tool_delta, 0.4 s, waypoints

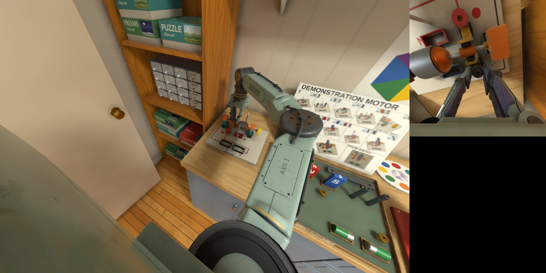R 178 500 625, -1 100 1, -67 -1 74, 24. Base. Camera 561, 0 72 69, 100 0 0

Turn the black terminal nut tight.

R500499501500499568510 B500500500
